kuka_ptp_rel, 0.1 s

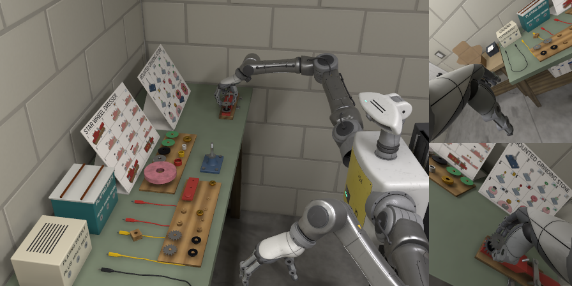R joints 59 109 -71 82 113 -44 -4, 523 -769 81, 2 1 -100, 98 -17 2, 40, tips 14 21 134, 26 78 136, 7 78 135, -11 46 60. L joints 19 90 21 137 90 -93 52, 461 401 202, 0 0 -100, -100 0 0, 104, tips 9 10 133, 25 -112 135, 7 -113 135, -11 -113 131. Torso joints 610. Base. Camera 610 1180 1083, -1 -85 -53, -100 2 0

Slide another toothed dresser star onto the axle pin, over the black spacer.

R: PTP_REL {A1 -0.18, A2 -0.02, A3 -0.13, A4 0.09, A5 0.06, A6 0.33, A7 -0.03}
R: GRIP(25.8)
